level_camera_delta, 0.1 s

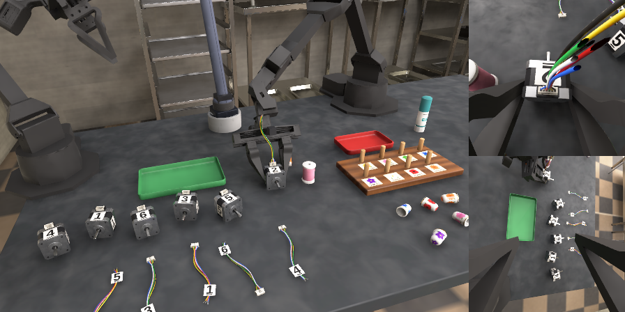R -226 121 581, 47 87 -14, 33 -31 -89, 66. L 63 398 595, 12 75 -65, -99 2 -16, 42. Camera 419, -3 50 87, 100 6 0

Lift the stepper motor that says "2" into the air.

R500500500500500500500 L500479500500503499496
